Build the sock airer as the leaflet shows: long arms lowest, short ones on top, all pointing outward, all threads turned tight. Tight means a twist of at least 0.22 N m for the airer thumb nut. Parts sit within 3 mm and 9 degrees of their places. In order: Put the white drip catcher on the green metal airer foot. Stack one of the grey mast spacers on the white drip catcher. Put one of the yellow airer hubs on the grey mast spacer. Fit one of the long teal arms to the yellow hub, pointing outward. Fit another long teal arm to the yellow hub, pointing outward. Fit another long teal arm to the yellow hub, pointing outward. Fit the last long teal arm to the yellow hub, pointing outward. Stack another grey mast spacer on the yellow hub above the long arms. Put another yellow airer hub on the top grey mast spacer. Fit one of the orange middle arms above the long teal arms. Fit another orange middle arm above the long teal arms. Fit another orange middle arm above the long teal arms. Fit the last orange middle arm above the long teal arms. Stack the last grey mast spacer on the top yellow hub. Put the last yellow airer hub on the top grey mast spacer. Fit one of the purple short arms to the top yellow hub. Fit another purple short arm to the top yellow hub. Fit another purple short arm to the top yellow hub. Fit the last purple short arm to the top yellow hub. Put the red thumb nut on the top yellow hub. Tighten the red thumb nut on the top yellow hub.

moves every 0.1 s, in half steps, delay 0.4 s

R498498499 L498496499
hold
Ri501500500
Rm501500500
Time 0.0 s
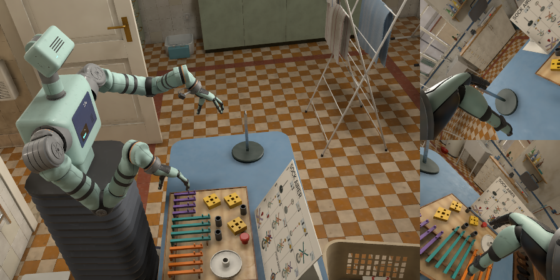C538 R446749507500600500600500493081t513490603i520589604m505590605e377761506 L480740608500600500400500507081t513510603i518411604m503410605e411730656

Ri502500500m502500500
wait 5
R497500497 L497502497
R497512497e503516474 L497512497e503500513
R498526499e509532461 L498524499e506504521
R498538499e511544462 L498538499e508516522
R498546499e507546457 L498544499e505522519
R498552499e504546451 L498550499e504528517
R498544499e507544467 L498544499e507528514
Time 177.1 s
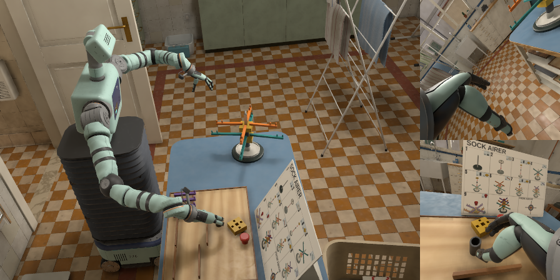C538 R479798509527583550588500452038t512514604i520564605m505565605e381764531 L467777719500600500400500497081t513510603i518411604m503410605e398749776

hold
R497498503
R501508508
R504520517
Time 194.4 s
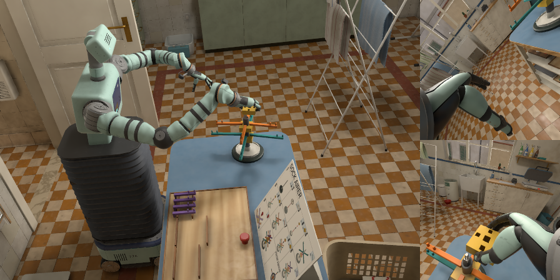C538 R523744615513583554597500477051t513507604i520571605m506571605e432740569 L467777719500600500400500497081t513510603i518411604m503410605e398749777

Ri499490499
R495496496
R495498496
Rt501520497
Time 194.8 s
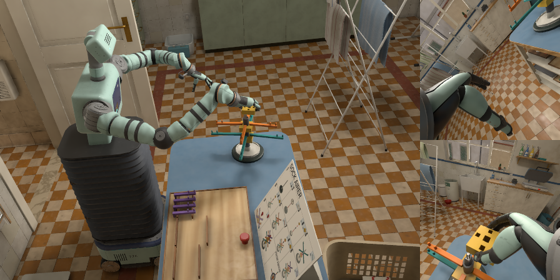C538 R523744615513583554597500477051t513507604i520571605m505571605e432740569 L467777720500600500400500497081t513510603i518411604m503410605e398749777

hold
Rt501518498i500492500m500491499
hold
R495498503t501517499m500492499
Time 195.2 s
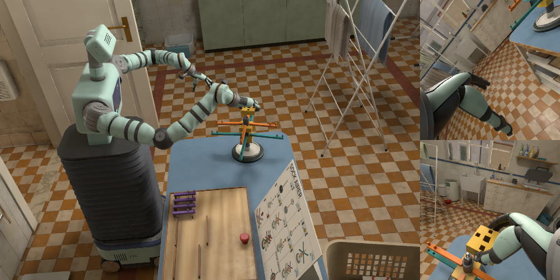C538 R523744615513583554597500477051t513507604i520571605m505571605e432740569 L467777719500600500400500497081t513510603i518411604m503410605e398749777

R490500512
R484504523t501518498m500491498
R480506533500498500500t501522497i499490499m500489498
R482504531t501526496i499488499m500487498
R488502521t501526495m500487497
R491504511
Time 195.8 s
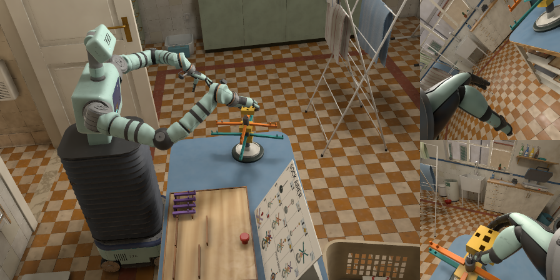C538 R521745618513583554597500477051t513508605i520571606m505571605e432741569 L467777719500600500400500497081t513510603i518411604m503410605e398749777

R495510503t502524496
R496514499m499488497
R497516497t501521497i499490499m499489498
R498518499t501519498i500491500m500491499
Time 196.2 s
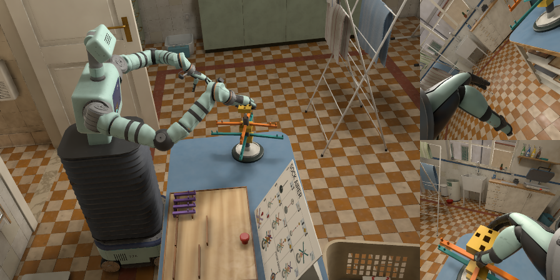C538 R519747623512583554597500478050t512508605i520571605m506571605e432743570 L467777720500600500400500497081t513510603i518411604m503410605e398749777

R497522500t501517498i500492499
R496522499t501516499i500493500m500492499
R497518500
R498516499
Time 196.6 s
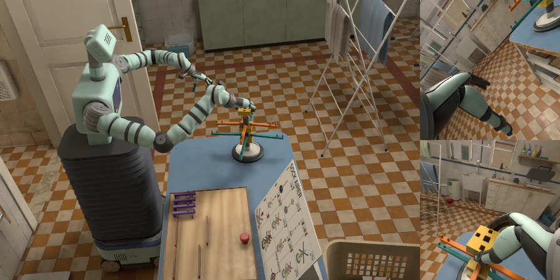C538 R519751623512583554597500478051t513508605i520571605m505571605e431745569 L467777719500600500400500497081t513510603i518411604m503410605e398749777

R497512497t502522497i499490499m500489498
R496506499t502527495i499487499m500487497
Rt502528494i499486498m500486496
Rm499486497
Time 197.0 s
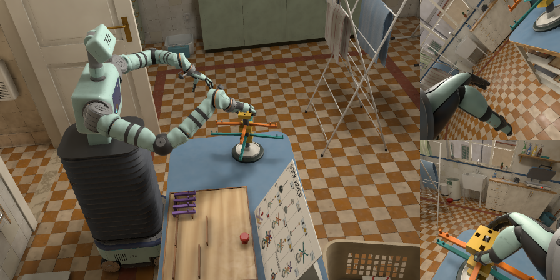C538 R519757623512583554597500478051t513508605i520571606m505571605e430748569 L467777719500600500400500497081t513510603i518411604m503410605e398749777

Rt502526495i499487499m499487497
Rt502523496i499489499m499488498
R498496499t501512499i499494500m500494499
Rt500501500i500499500m501500500
R497494497t500499500i500501500m501501500
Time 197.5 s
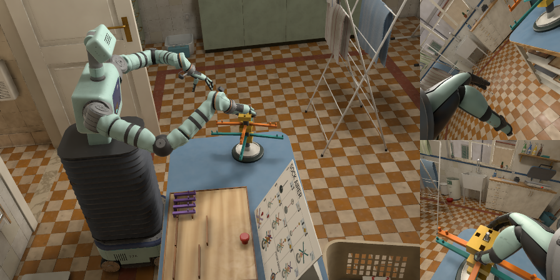C538 R518758623512583554597500478050t513508604i520571605m505571605e430749569 L467777719500600500400500497081t513510603i518411604m503410605e398749777

Rt500499500i500502500m500502500
Rt500499500i500502500m500502500
Rt500498500i500503500m500503500
R495492496t500492500i500507500m500507500
R495484491t500494500i500505500m500505500
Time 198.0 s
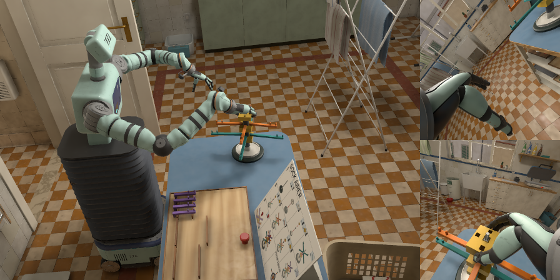C538 R519757623512583554597500478054t513505604i520573605m506573605e430749569 L467777720500600500400500497081t513510603i518411604m503410605e398749777

R494474485
R494466479
R486470470t500506500i500495500m499494500
R477486462t500511500i500489500m499488500
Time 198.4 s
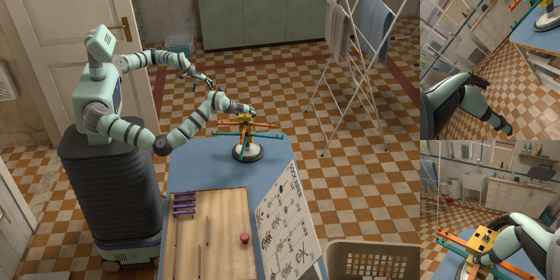C538 R518757622512583554597500478063t513501605i520577605m506577605e430748568 L467777719500600500400500497081t513510603i518411604m503410605e398749777

R467504449497506500500t500512500i500488500m500488500
R454518436490516502500t500511500i500489500m500488500
R442530423485524506500t500510500i500488500m500488500
R431536411480532509500t500510500i500489500m500489500
